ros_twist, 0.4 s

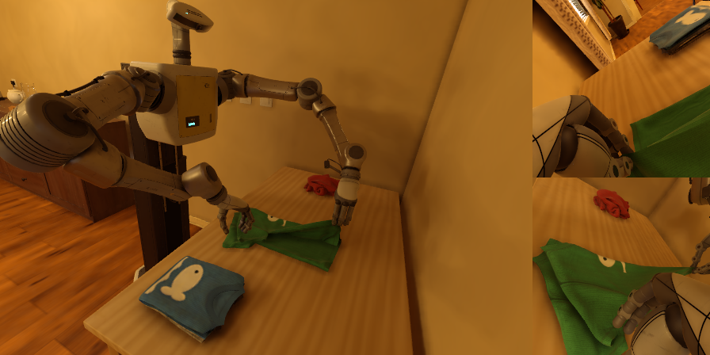R 413 -180 829, 0 1 -100, 58 82 1, 38, tips 14 24 134, 24 77 135, 6 79 135, -11 79 131. L 717 -3 869, 0 -2 -100, -17 99 -2, 0, tips 19 -50 131, 25 -64 136, 7 -59 134, -11 -56 131. Base. Camera 777 -768 1313, -37 84 -39, 90 43 8

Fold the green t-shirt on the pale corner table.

right_twist: {linear: {x: -0.001, y: 0.046, z: -0.037}, angular: {x: 0.01, y: -0.01, z: -0.54}}
right_gripper: {position: 0.033}
right_thumb: {thumb_x: 0.000, thumb_y: -0.013, thumb_z: 0.000}
right_index: {index_x: 0.000, index_y: 0.001, index_z: 0.000}
right_middle: {middle_x: 0.000, middle_y: 0.001, middle_z: 0.001}
right_ring: {ring_x: 0.000, ring_y: -0.003, ring_z: 0.000}
left_twist: {linear: {x: 0.000, y: 0.000, z: 0.000}, angular: {x: 0.00, y: 0.00, z: 0.00}}
left_gripper: {position: 0.000}
left_thumb: {thumb_x: 0.000, thumb_y: 0.000, thumb_z: 0.000}
left_index: {index_x: 0.000, index_y: 0.000, index_z: 0.000}
left_middle: {middle_x: 0.000, middle_y: 0.000, middle_z: 0.000}
left_ring: {ring_x: 0.000, ring_y: 0.000, ring_z: 0.000}
cmd_vel: {linear: {x: 0.000, y: 0.000}, angular: {z: 0.000}}
